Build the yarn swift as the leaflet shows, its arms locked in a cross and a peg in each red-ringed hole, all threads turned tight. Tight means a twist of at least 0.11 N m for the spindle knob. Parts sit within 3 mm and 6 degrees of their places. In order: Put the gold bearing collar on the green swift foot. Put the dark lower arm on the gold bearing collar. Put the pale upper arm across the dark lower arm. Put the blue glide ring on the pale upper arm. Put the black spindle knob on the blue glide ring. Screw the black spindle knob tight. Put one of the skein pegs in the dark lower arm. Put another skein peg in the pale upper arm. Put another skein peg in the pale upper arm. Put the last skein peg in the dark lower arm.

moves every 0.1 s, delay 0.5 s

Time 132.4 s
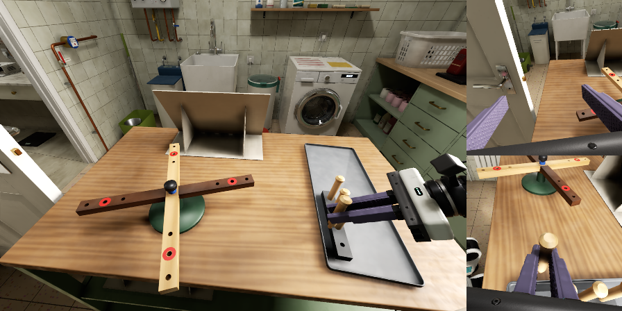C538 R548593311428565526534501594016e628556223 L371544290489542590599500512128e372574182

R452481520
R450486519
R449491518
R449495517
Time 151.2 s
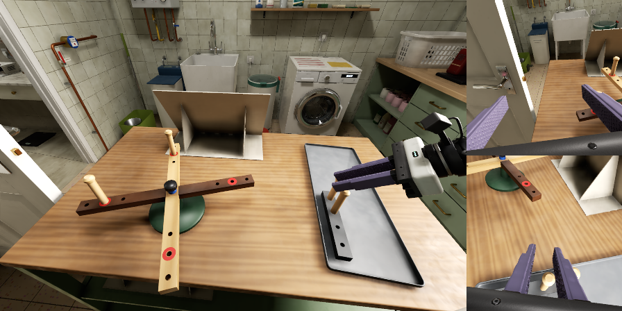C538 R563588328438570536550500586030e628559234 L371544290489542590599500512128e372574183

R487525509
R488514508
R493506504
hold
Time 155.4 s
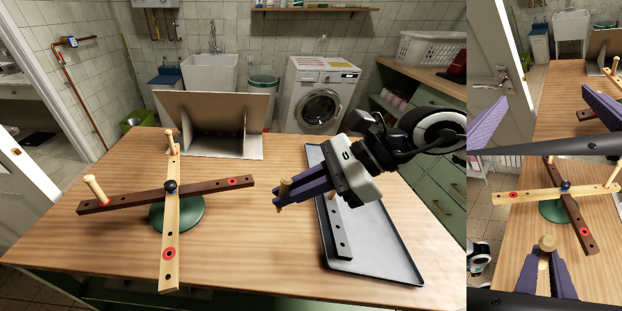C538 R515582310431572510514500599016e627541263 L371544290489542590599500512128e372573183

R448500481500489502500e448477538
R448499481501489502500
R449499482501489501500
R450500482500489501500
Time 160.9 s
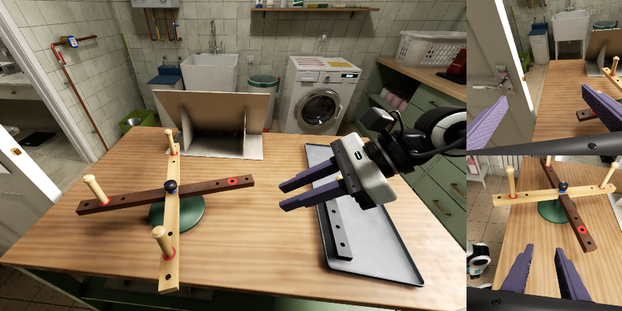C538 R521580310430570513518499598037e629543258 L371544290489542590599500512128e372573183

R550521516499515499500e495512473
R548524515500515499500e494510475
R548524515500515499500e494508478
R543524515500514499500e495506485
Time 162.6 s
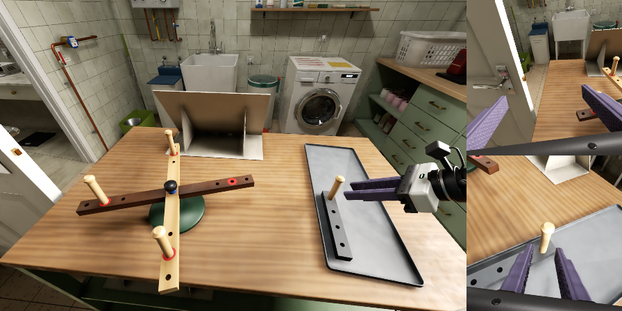C538 R578603334451571551572500569037e627561226 L371544290489542590599500512128e372574183

R492508509
R495504504e502493507
R499502501
hold
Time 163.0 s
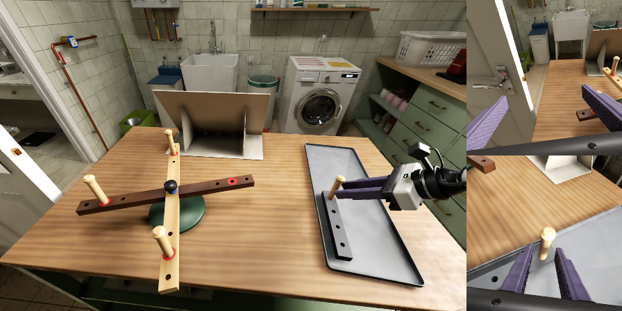C538 R574608339451571551572500569037e628560232 L371544290489542590599500512128e372573182

R500500500500500500463
hold
hold
hold
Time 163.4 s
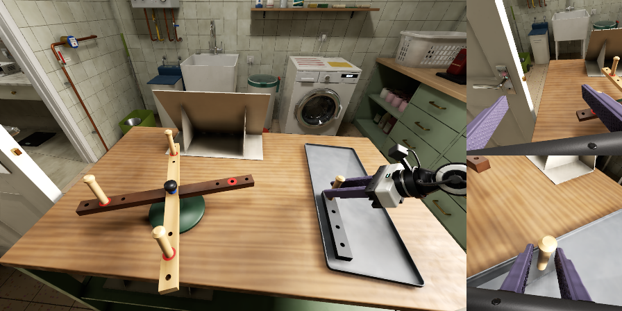C538 R570612343451571551572500569037e629557238 L371544290489542590599500512128e372574182

hold
hold
hold
hold
R500487500
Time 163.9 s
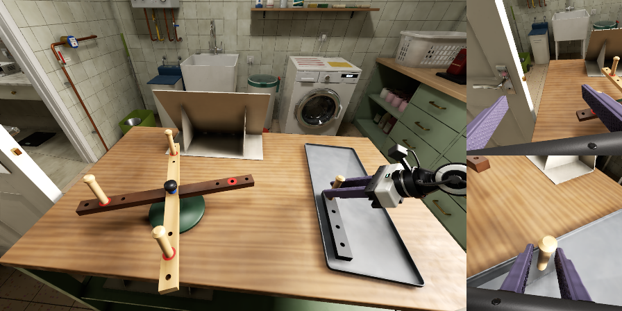C538 R570612343451571551572500569033e629556238 L371544290489542590599500512128e372573183

R499475500
R495470500
R488470501500499500500e500499507
R474470501500498500500
R462469502500497500500
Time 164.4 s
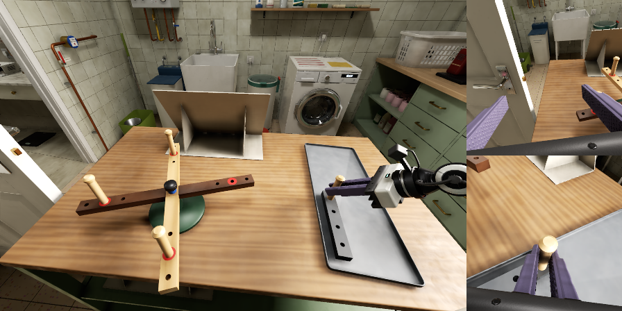C538 R570611343451571551572500569016e629556238 L371544290489542590599500512128e372573183

R456469501500496500500
R454469502501495500500
R451476502501496500500
R448485502500496500500
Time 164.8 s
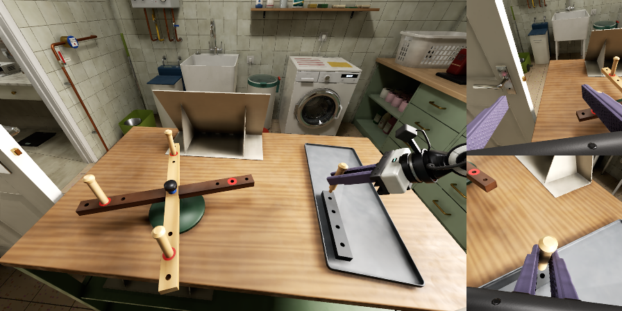C538 R566598343451571551572500569016e629555239 L371544290489542590599500512128e372574183

R446492502500496501500
R445497502500496501500
R445500502500496501500e477469544
R445500502501496500500
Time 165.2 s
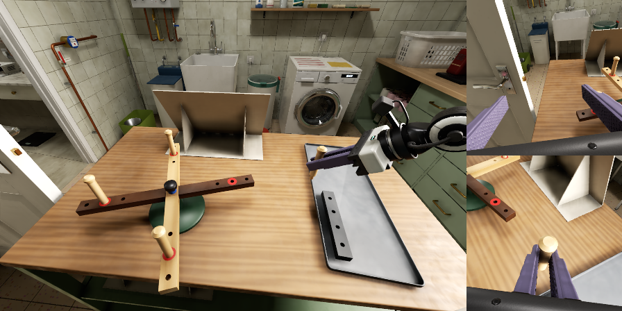C538 R546585344448571548568499574016e629548252 L371544290489542590599500512128e372574183

R446499503501496500500
R445501503500497501500
R446500503500497501500
R450502502501496500500e460484531
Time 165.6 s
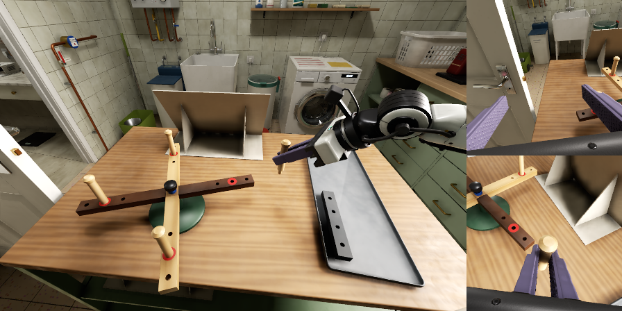C538 R522582345445571544563500578016e624535272 L371544290489542590599500512128e372574183

R466510502
R484518502500499501500
R496513501
hold
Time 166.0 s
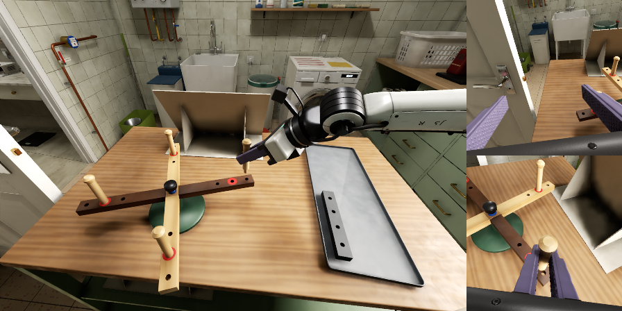C538 R498582346443571541559500581016e609523291 L371544290489542590599500512128e372573183

hold
hold
R510503499
R517506497
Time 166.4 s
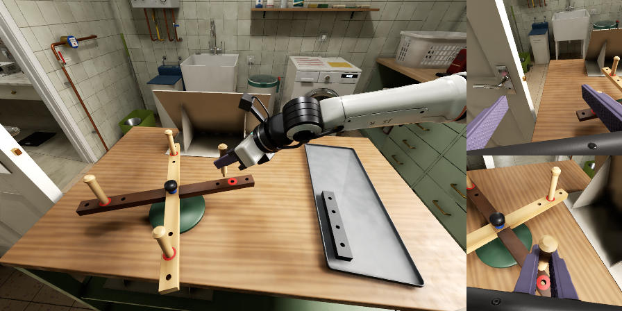C538 R485587346441571539556500583016e595520301 L372544290489542590599500512128e372574182

R515508497
R509510498
R503510499
R501510500
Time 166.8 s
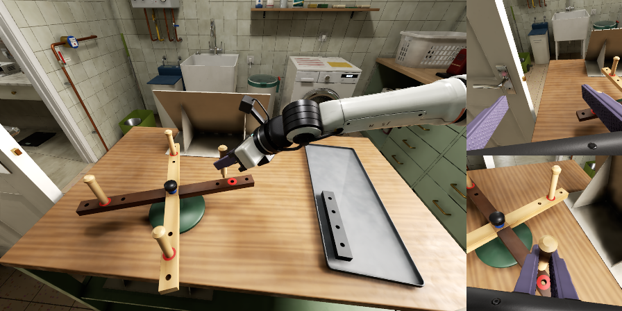C538 R485588346441571539556500583016e595521302 L371544290489542590599500512128e372574183

R500510500
R500509500
R500505500
hold
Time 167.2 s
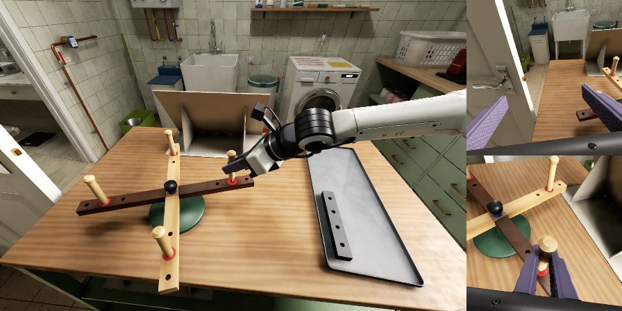C538 R491591345441571540556500583016e601524299 L371544290489542590599500512128e372574183

hold
R500501500500500500518
hold
R500500500
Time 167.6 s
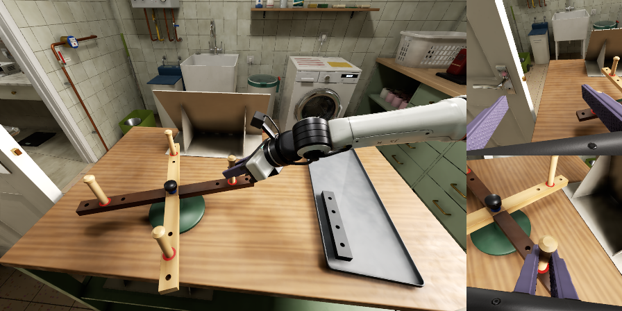C538 R491595345441571539556500583016e600526299 L371544290489542590599500512128e372574183

hold
hold
hold
R505497497
R513491492e514495488
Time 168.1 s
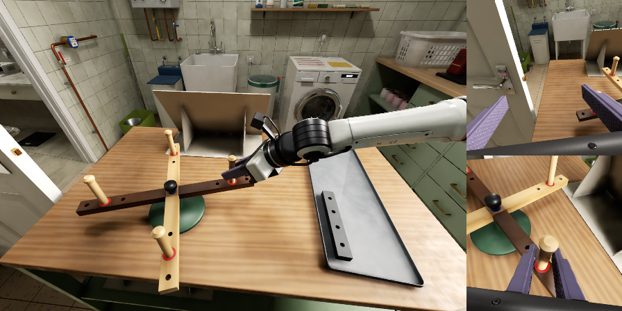C538 R491596345441571539556500583034e600527299 L371544290489542590599500512128e372574183

R518487488
R519485486
R518482487
R514475488
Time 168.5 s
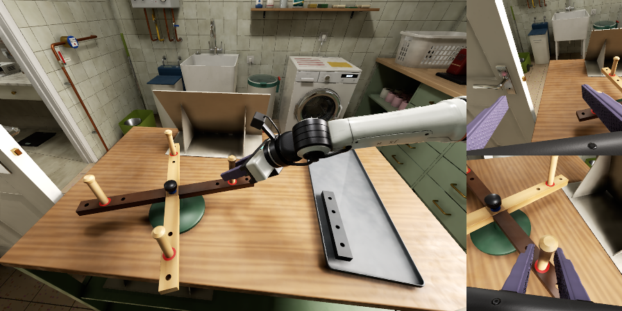C538 R491595345441571539556500583034e600526299 L371544290489542590599500512128e372574182

R510466490
R507457491
R507457488e507490487
R509463482
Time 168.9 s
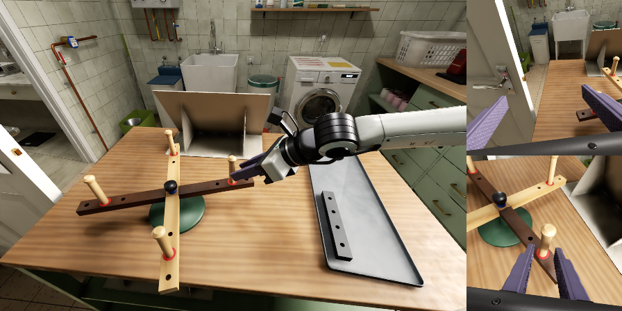C538 R499589339441570540556500583034e608526293 L371544290489542590599500512128e372574183

R512475478
R513489477
R510498483
hold
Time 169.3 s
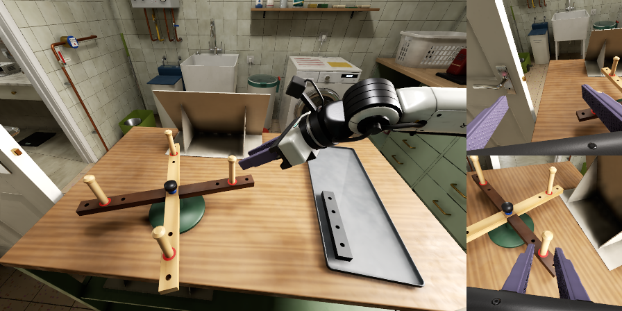C538 R503573335441570540556500583034e614524285 L371544290489542590599500512128e372574182

R500500499
hold
R500500500
hold
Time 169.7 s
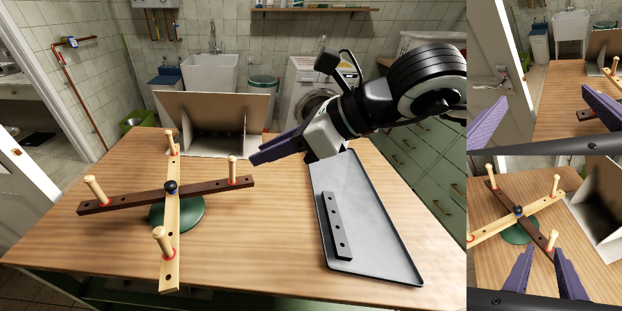C538 R508564325441570540556500583034e619525278 L371544290489542590599500512128e372574183

hold
hold
hold
hold
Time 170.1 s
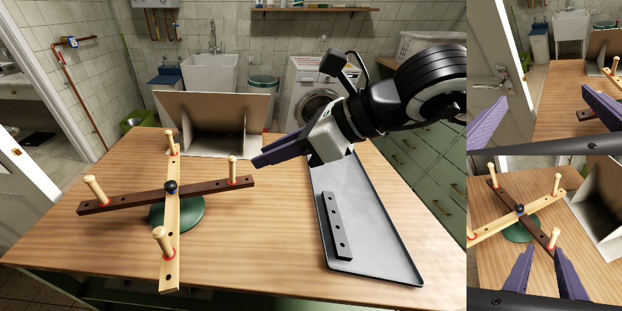C538 R509564324441571540556500583034e620526277 L371544290489542590599500512128e372574182

hold
hold
hold
hold
